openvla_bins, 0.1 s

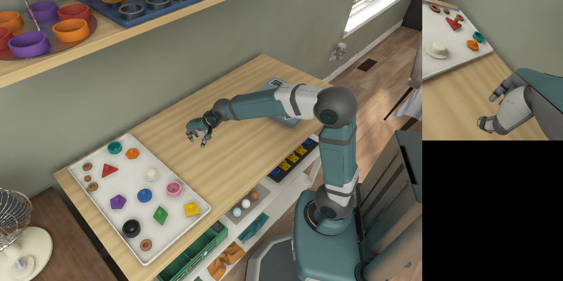R -55 5 1112, 2 69 72, -82 -40 41, 21, tips 15 22 124, 15 72 125, 7 44 74. Base. Camera 898, -2 -69 -72

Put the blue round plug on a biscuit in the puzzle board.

114 139 119 128 120 122 54 128 128 128 128 128 128 128 128 128 128 128 128
